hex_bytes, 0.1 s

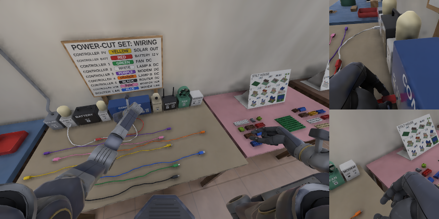R 381 411 248, -56 69 45, 63 0 78, 9, tips 15 29 124, 15 64 126, 6 43 74, -10 40 66, -22 39 59. L -330 630 533, -22 82 52, 92 0 39, 0, tips 13 -36 124, 16 -58 125, 6 -45 63, -10 -43 56, -22 -42 51. Base. Head 0 46. Camera 673, 0 72 70, 100 0 0

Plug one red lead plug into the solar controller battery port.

800800800800800800E7B8008008008008008008008008008008008008008008008108058098168047DDFFF800800800800800800800800800800800800800800800800800800800800
